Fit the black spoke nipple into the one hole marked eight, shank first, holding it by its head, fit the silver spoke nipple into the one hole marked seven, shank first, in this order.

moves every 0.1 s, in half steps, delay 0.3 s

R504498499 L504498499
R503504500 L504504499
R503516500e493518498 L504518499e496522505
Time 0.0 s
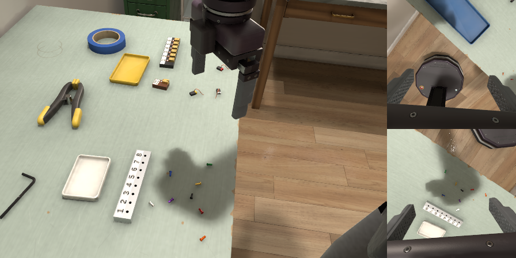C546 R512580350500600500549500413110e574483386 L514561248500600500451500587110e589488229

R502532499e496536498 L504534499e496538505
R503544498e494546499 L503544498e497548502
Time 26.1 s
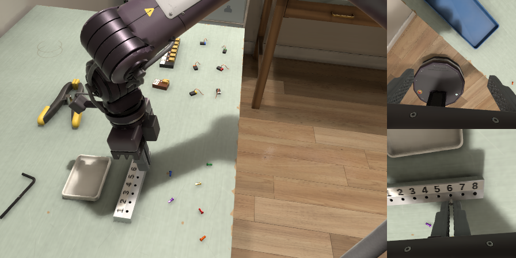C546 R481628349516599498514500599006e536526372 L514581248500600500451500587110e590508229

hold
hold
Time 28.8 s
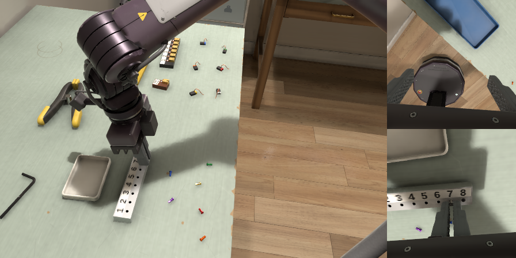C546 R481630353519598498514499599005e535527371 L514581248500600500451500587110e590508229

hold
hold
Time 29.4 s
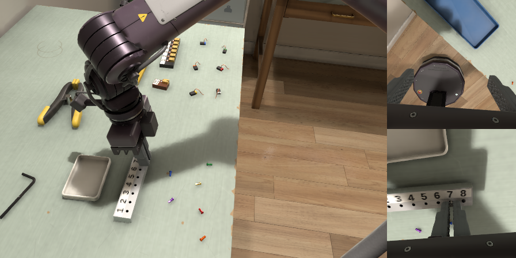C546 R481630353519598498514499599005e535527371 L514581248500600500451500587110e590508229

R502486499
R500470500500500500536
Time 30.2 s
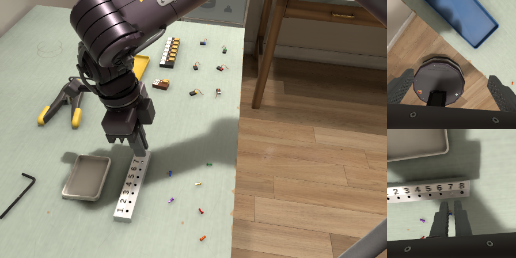C546 R479621353518598498514499599009e537523370 L514581248500600500451500587110e590508229

R502482499e497490482
hold
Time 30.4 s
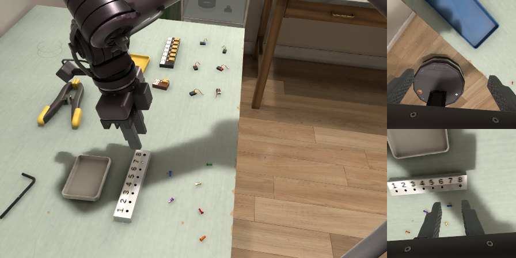C546 R479614353518598498513499599029e538519369 L514581248500600500451500587110e590508229

hold
hold
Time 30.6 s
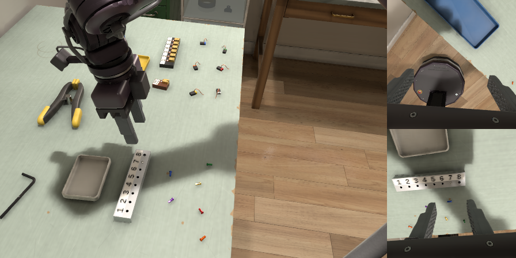C546 R478608354518598498513499599045e538516367 L514581248500600500451500587110e589508229

hold
hold
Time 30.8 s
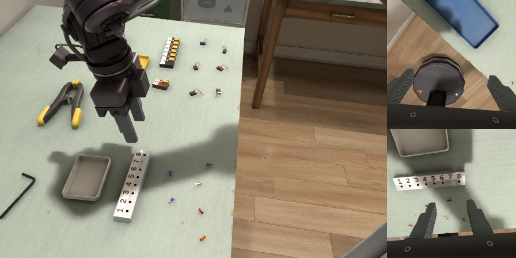C546 R478607354518598499513499599045e538515366 L514581248500600500451500587110e589508229

hold
hold
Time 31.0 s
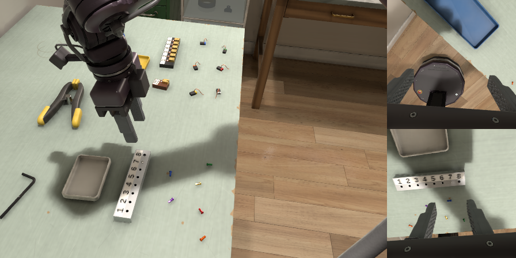C546 R478607354518598498513499599045e538515366 L514581248500600500451500587110e590508229

hold
hold
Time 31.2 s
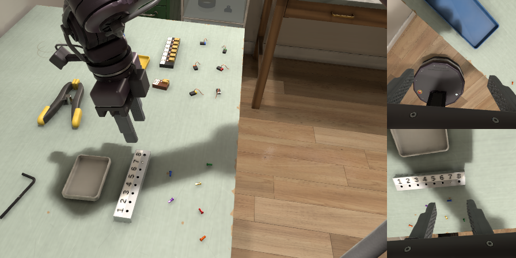C546 R478607354518598499513499599045e538515366 L514581248500600500451500587110e590508229

hold
hold
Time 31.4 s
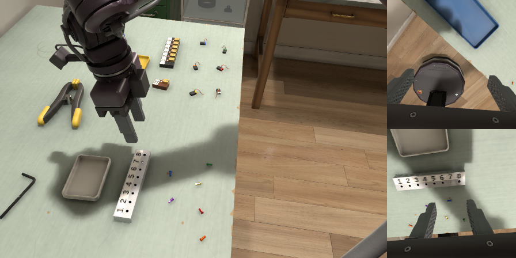C546 R478607354518598499513499599045e538515366 L514581248500600500451500587110e590508229

done
